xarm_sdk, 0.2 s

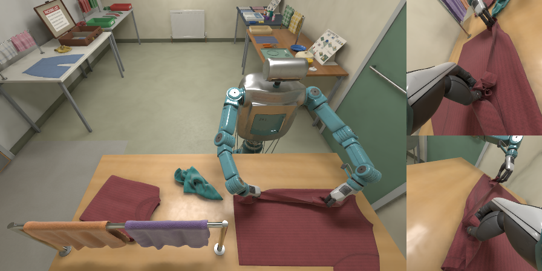R 598 -185 854, -20 1 -98, 8 100 0, 0, tips 16 41 122, 21 57 124, 4 56 124. L 656 201 884, 0 0 -100, -50 86 0, 1, tips 16 -42 122, 21 -58 125, 4 -58 124. Base. Camera 1061 -435 1793, -70 0 -72, 1 100 -1
right.set_servo_cartesian([598.5, -184.9, 854.2, -179.9, -11.7, 175.4])
right.set_gripper_position(0)
right.move_thumb(15.7, 41.2, 122.5)
right.move_index(21.0, 56.9, 124.4)
right.move_middle(4.5, 55.6, 124.3)
left.set_servo_cartesian([656.2, 200.8, 884.3, 180.0, -0.1, -149.8])
left.set_gripper_position(11)
left.move_thumb(16.1, -41.7, 122.5)
left.move_index(21.0, -57.7, 124.5)
left.move_middle(4.2, -58.2, 123.8)
base.move(0.0, 0.0, 0.0)

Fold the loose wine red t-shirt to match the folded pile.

right.set_servo_cartesian([599.0, -185.1, 851.9, -179.8, -11.5, 175.3])
right.move_thumb(16.8, 54.0, 117.5)
right.move_index(20.3, 47.6, 120.9)
right.move_middle(4.6, 52.2, 122.9)
left.set_servo_cartesian([659.6, 201.2, 881.8, 179.8, 0.2, -150.1])
left.set_gripper_position(0)
left.move_thumb(16.6, -53.5, 117.5)
left.move_index(20.7, -49.4, 121.4)
left.move_middle(4.4, -55.9, 122.7)
base.move(-0.1, 0.0, 0.0)
